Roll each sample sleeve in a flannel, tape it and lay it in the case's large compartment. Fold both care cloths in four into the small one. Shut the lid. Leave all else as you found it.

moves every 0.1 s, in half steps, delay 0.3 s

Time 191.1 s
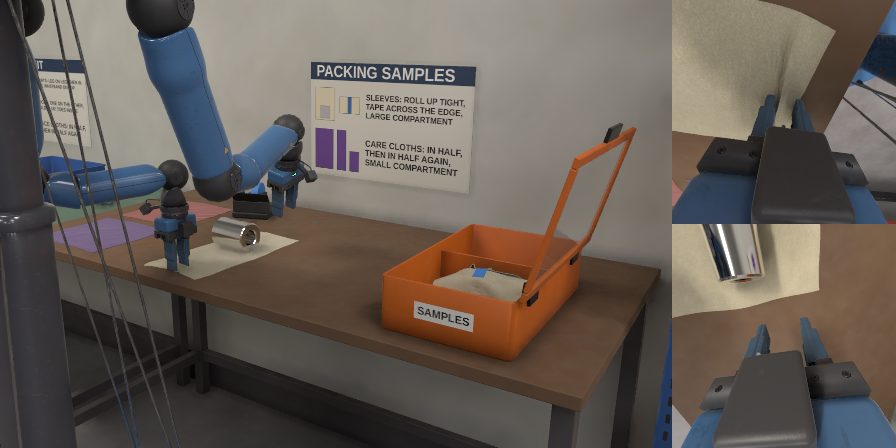C515 R469611682492595530555479581046e442570593 L405639650500600500442500418027e333578616

L504502506500500500491
L504502506500500500491
L504502506
L504502506500500500493
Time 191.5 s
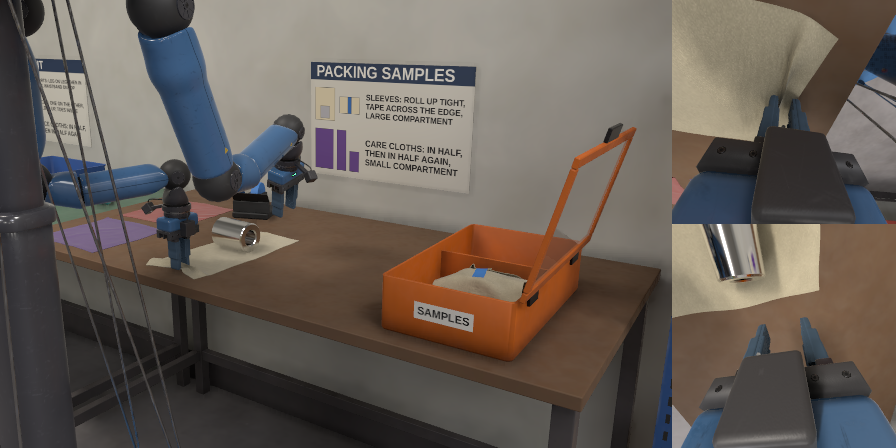C515 R469611682492595530555479581046e442570593 L406639651500600500442500418017e334578617

hold
hold
hold
hold
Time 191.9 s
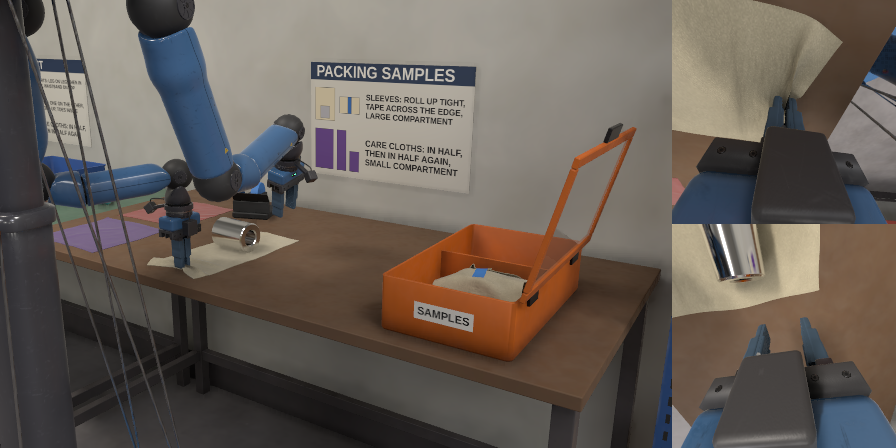C515 R469611682492595530555479581046e442570593 L407639653500600500442500418007e336578618

hold
hold
L504476502500502500500
L506456506
L504466506500500500495
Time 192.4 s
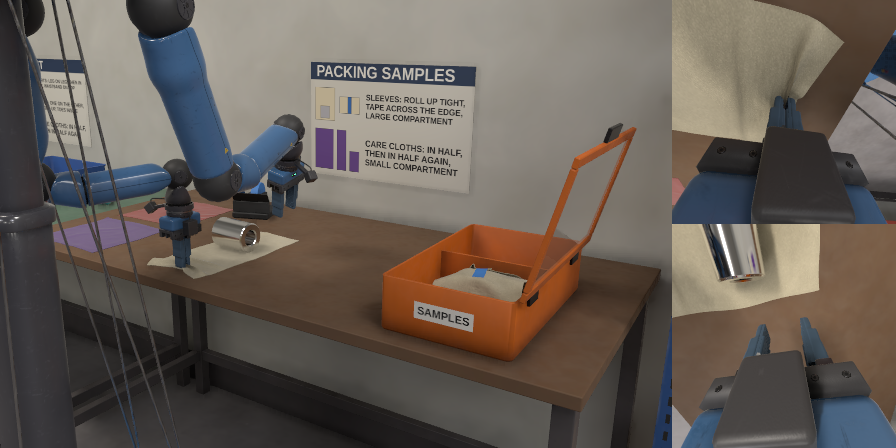C515 R469611682492595530555479581046e442570593 L407639653500600500442500418004e336578618

hold
hold
L500500498
hold
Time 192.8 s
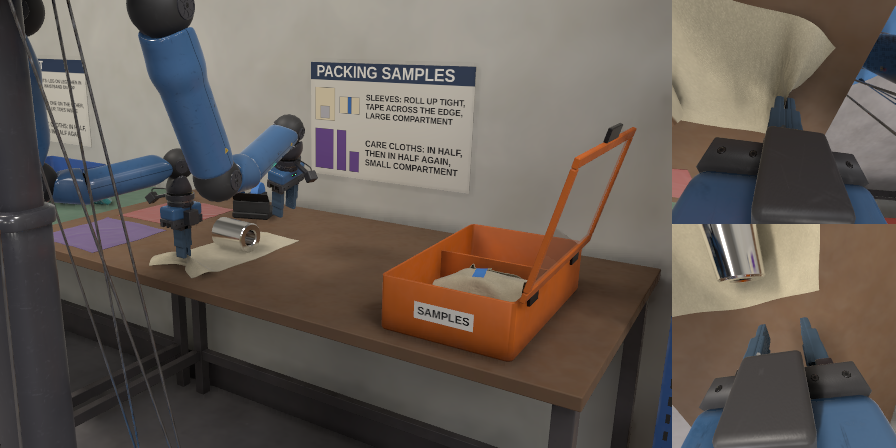C515 R469611682492595530555479581046e442570593 L408633654500600500442500419003e337578618

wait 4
R500498498 L500500498 B501500500
R500498494 L500500494 B502501500
R501500490 L501500488 B504503500
R499500486 L499500486 B506504500
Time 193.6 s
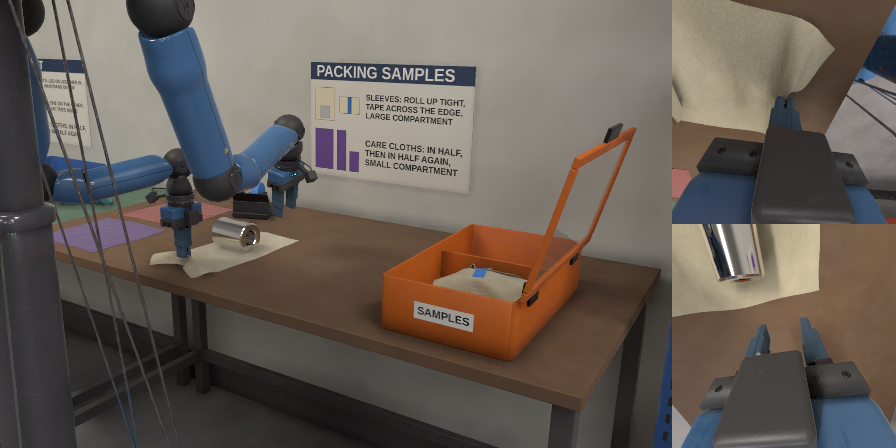C515 R469611682492595530555479581046e442570593 L408633654500600500442500419002e337578618

R497500482 L499500484 B508505499
R499502480 L499500480 B510506499
R502500476 L500500476 B511507500
R500500474500498500500 L500500474 B511507500
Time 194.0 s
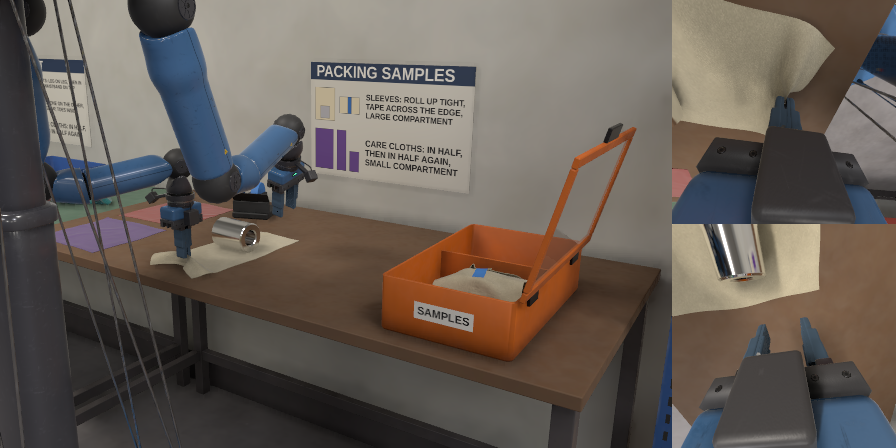C515 R469611681492595530555479581046e442571593 L408633653500600500442500419002e336578620

R500500472 L500500472 B511508500
R500500470 L500498470 B512508499
R498498470 L498498468 B513508499
R498500470 L500500468 B513508500
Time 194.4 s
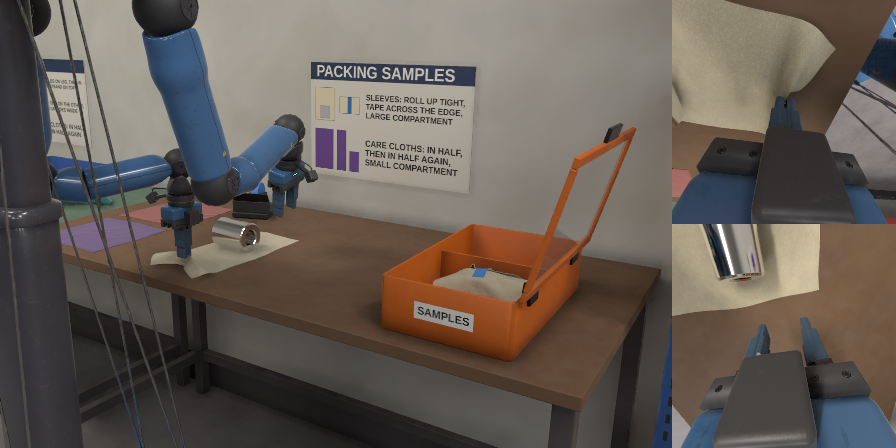C515 R470611681491595530554479582046e441573594 L409633654500600500442500419002e334578625

R500500472 L500500470 B513509500
R500502472 L500500472 B512508499
R500500474 L500500474 B511508499
R500498474 L500500474 B510507500
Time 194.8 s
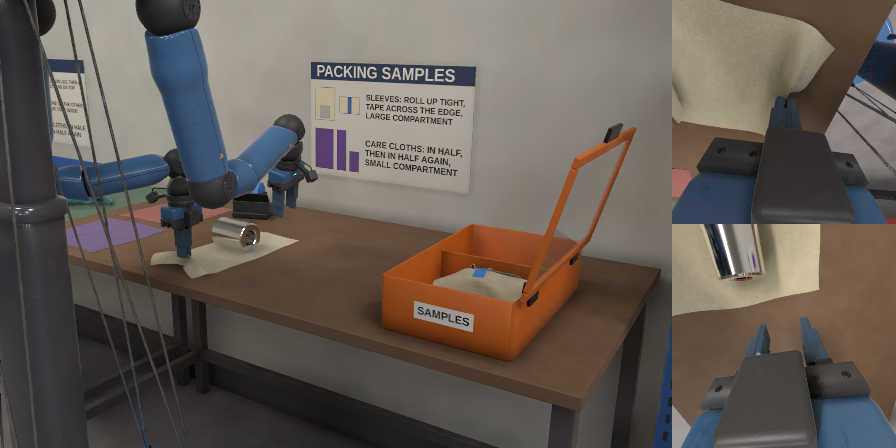C515 R470611681491595530554479581046e439575595 L409633653500600501442500419002e332578631

R500498476 L500500476 B509506500
R499500480 L499500480 B508505500
R501500486 L499498486 B507504500
R501500490 L501498490 B505503500
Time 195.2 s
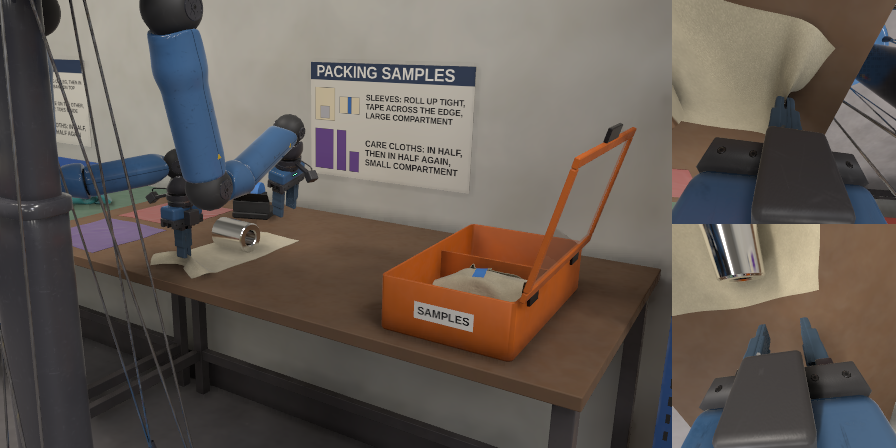C515 R470611681492595530554479581046e437576597 L409633653500600500442500419002e331578637

R499500492 L501500492 B503502500
hold
hold
L504464504508500495500
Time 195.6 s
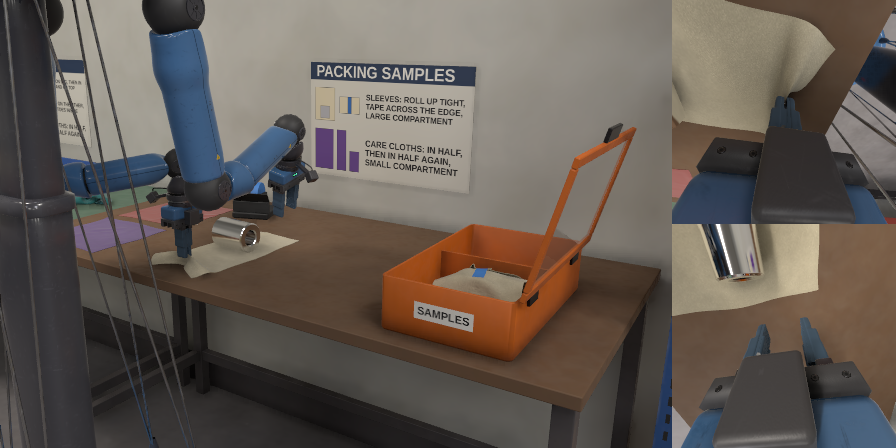C515 R470611682491595530554479581046e436577598 L409633654500600500442500419002e330578641

L511430515517500489500
L516418525519500487500
L522420531517500487500
L530424540515500489500
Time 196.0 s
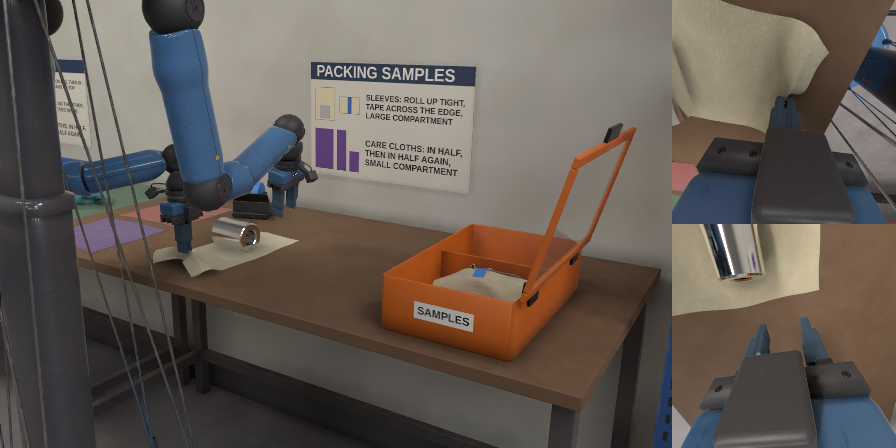C515 R470611681491595530554479581046e436577598 L409628654503600505442505419002e329578642

L535430548512500493500
L541440553508500495500
L542450557506500496500
L544462561502500500500
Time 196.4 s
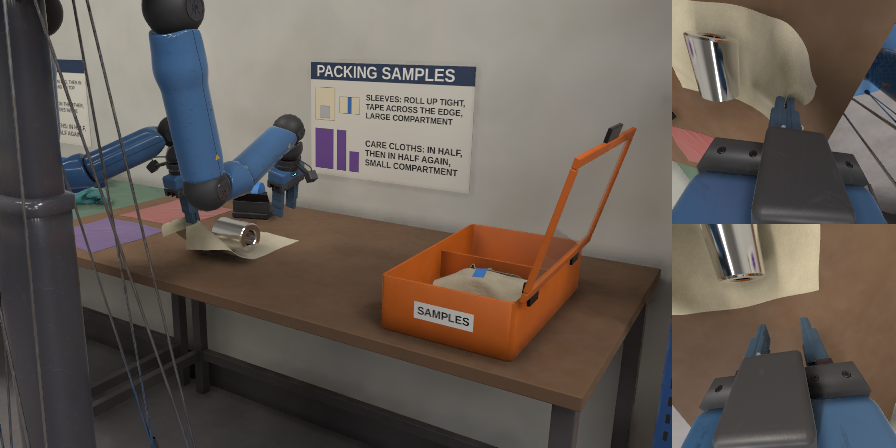C515 R470611682492595530554479581046e436577598 L415610662512598516443520421002e332578642

L546472563498500502500
L546484565494500504500
L546494565492500507500
L544506563487500511500
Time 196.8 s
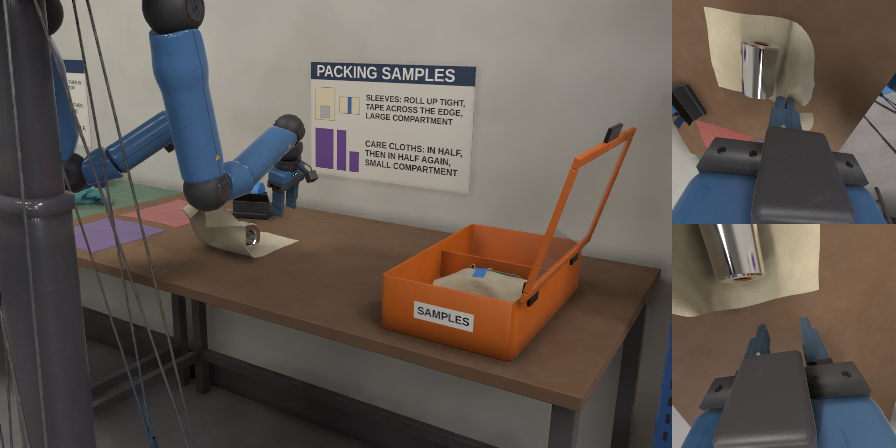C515 R470611681492595530554479581046e436577598 L425600675513597519443523421002e345578645

L544518561483500511500
L541530557479500515500
L537538550477500517500
L529546542475500516500
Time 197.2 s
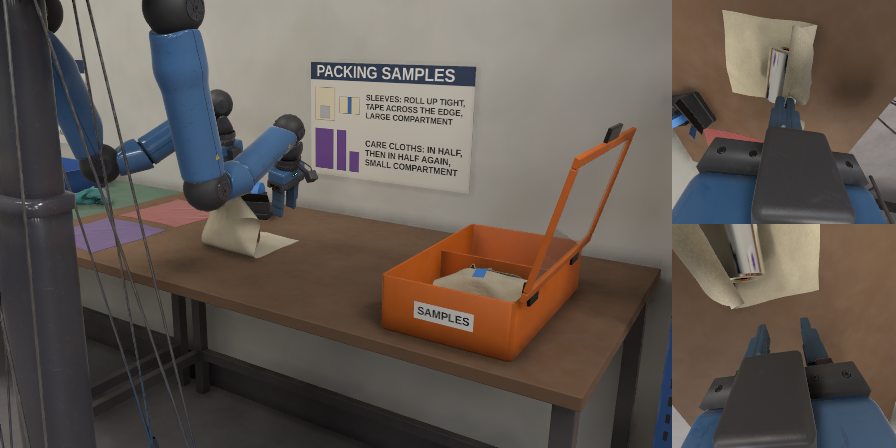C515 R470611682492595530554479581046e436577598 L435600689506599510442512420002e362574653

L522554531477500517500
L515556521481500515500
L507552512485498511500
L502530504492498505500
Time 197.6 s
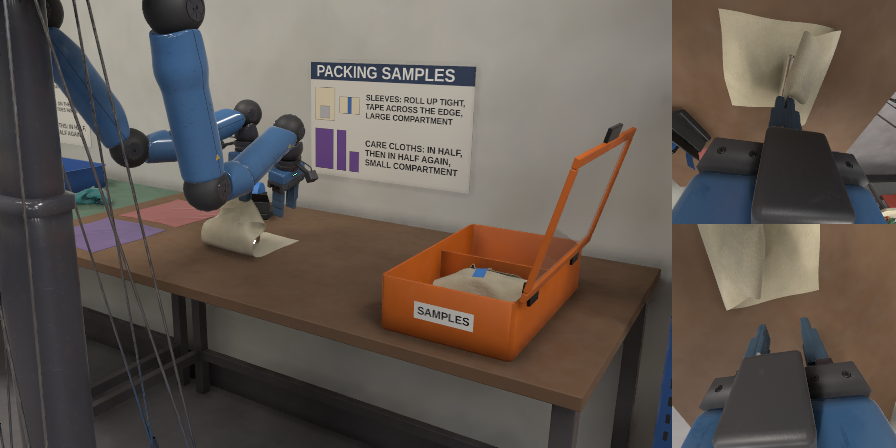C515 R470611682492595530554479581046e436577598 L442610700493599491442489420002e377566665

L500508500
hold
hold
hold
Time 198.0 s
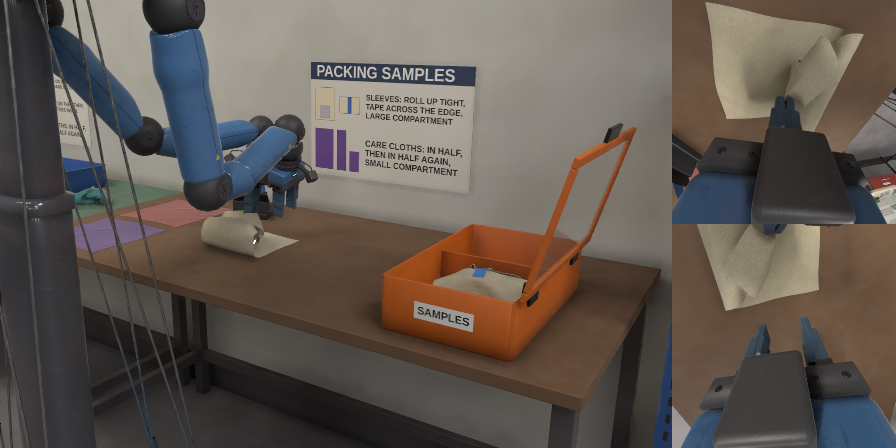C515 R470611682491595530554479581046e436577598 L444619703486597482444477421002e384560671

hold
L500500500500500500510
hold
hold
hold
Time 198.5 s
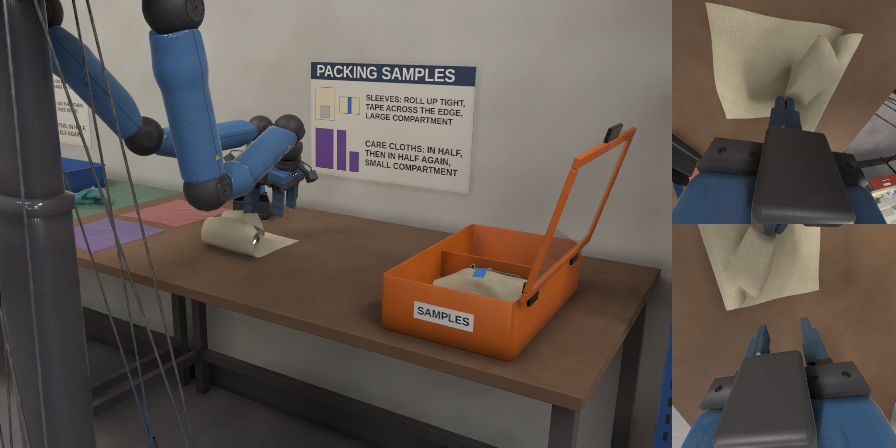C515 R470611682491595530554479581046e436577598 L444619703486597482443478421002e384560671

hold
hold
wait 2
L500500500500500500516
L504500504
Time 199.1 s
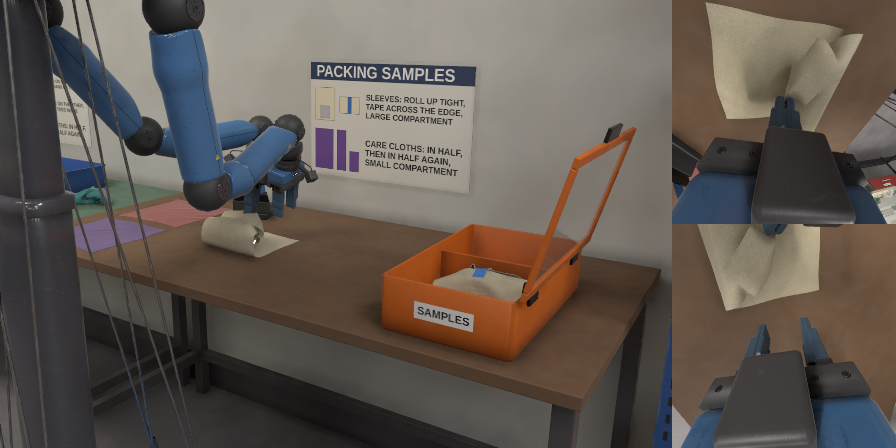C515 R470611682491595530554479581046e436577598 L444619703487597482443478421002e384560671

L509498511500500500520
L513498519
L516500525
L518500527
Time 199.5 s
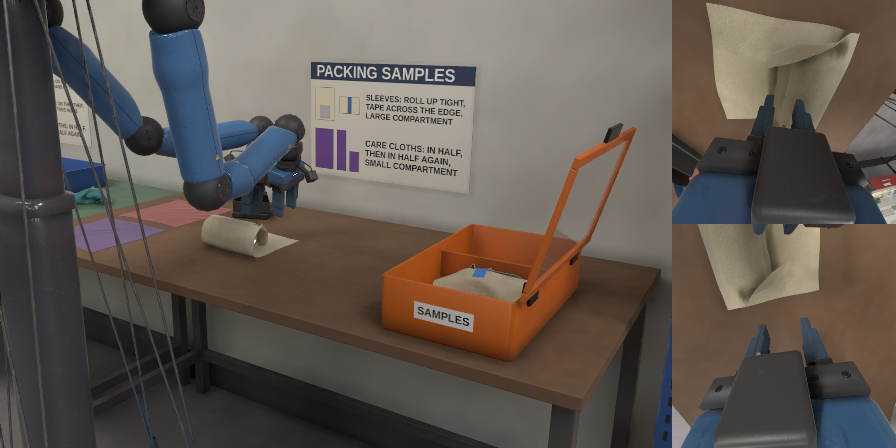C515 R470611682491595530554479581046e436577598 L444619703487597482443478421028e384560671

L520498527
L520494527
L518490525
L515476521
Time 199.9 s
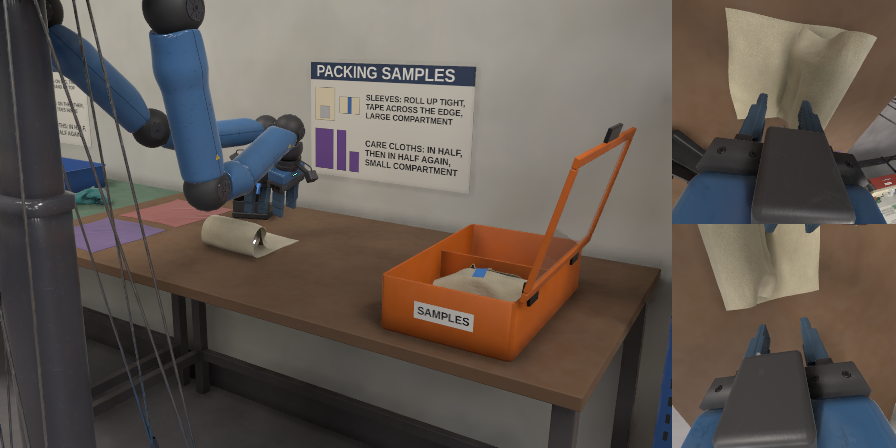C515 R470611682491595530554479581046e436577598 L448619708486597482443477421046e389555675

L509462513
L504470506
hold
hold
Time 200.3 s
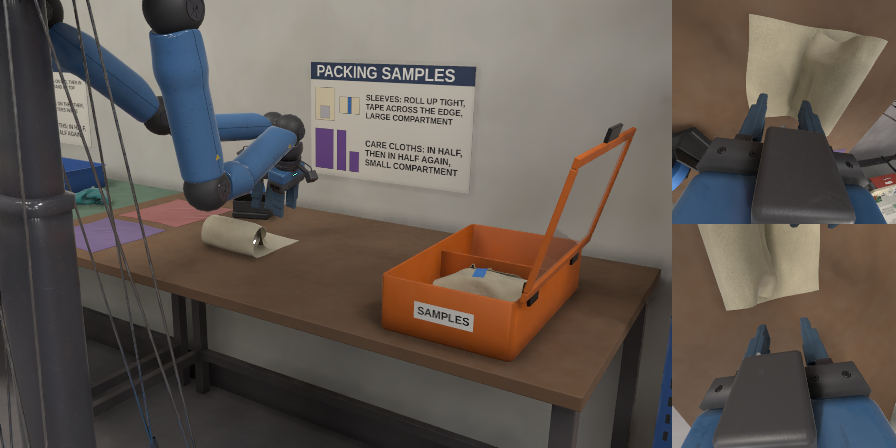C515 R470611682491595530554479581046e436577598 L452616713486597482443477421046e394548680

hold
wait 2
L500500500
L500500502
hold
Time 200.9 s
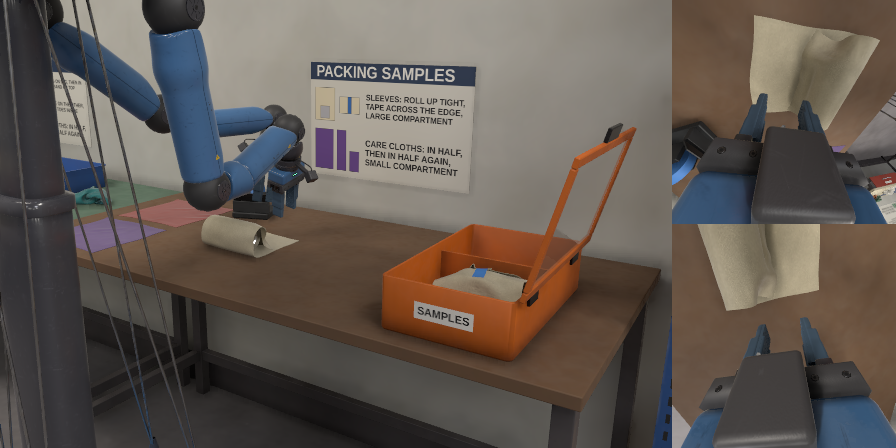C515 R470611682491595530554479581046e436577598 L452612714487597482443478421046e394547681

L500500500
hold
L500502500
L503526508508500495500
L507552516517500487500
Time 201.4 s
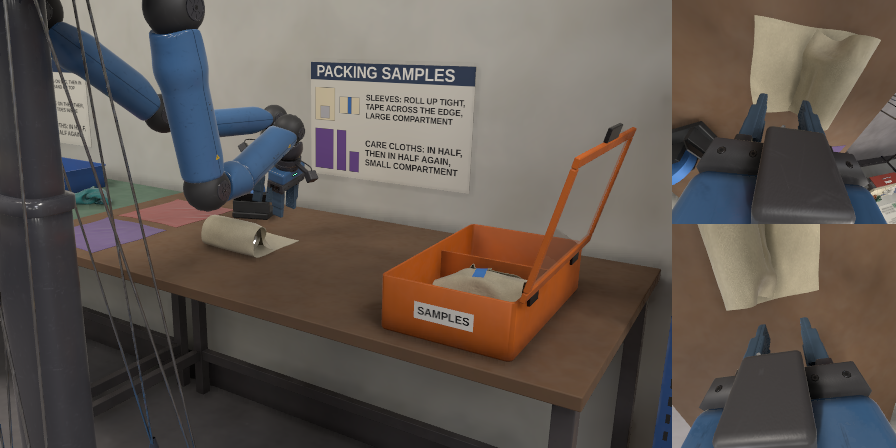C515 R470611682491595530554479581046e436577598 L452613715486597482443478421046e394547681

L507568514519502485500
L507572512519502485500
L505576508517500489500
L502578504510500493500
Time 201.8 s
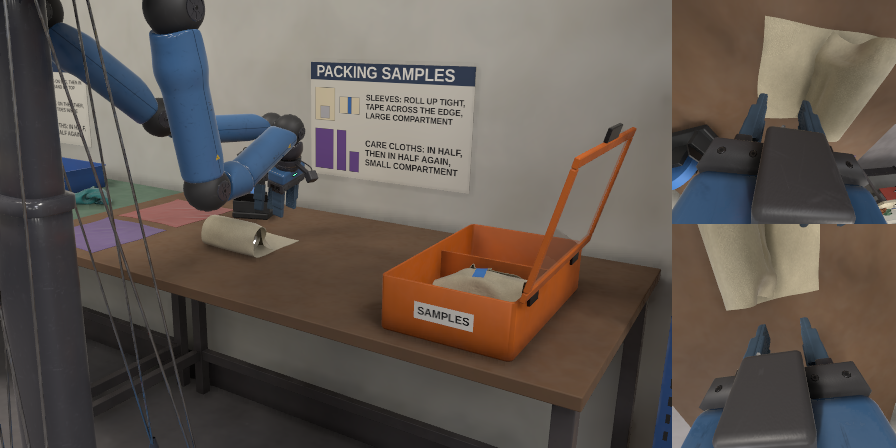C515 R470611682491595530554479581046e436577598 L454620717492599490442487419046e393549679

L500556502
L500528502502500498500
L500512500
hold
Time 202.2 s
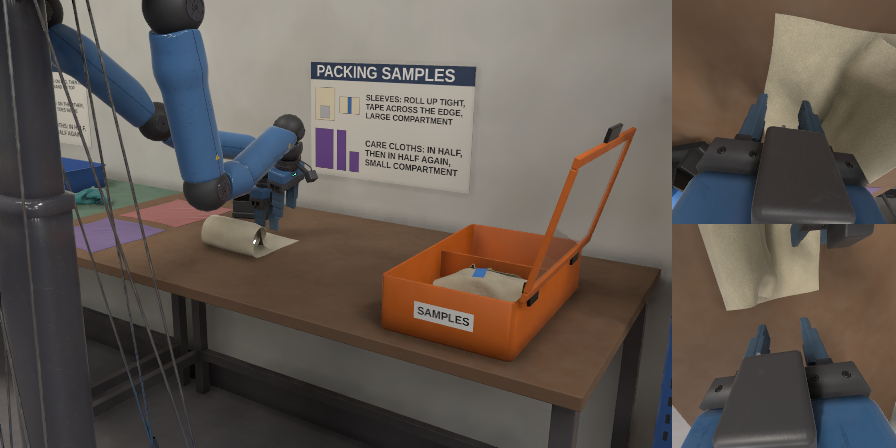C515 R470611682492595530554479581046e436577598 L454637718499600499441499419046e391552677

L498500498500500500497
L500500498500500500490
L500502500500500500490
hold
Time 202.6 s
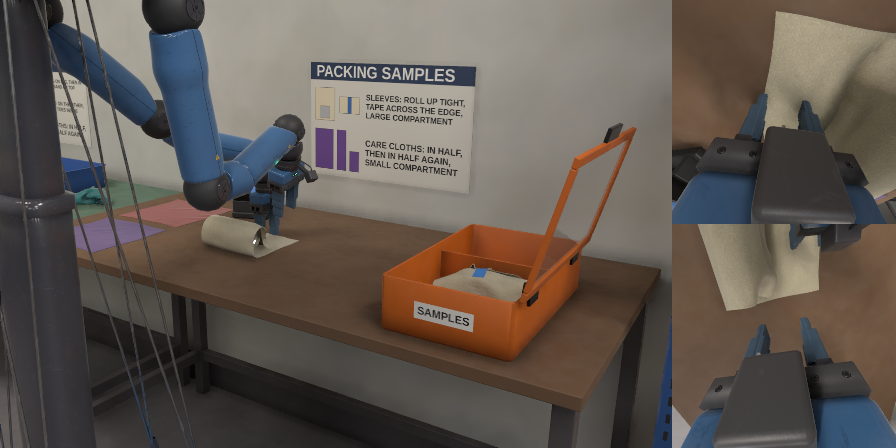C515 R470611682492595530554479581046e436577598 L454639719500600500441500419046e392550678

hold
L498500500500498500492
L498502498
L496502496500500500490
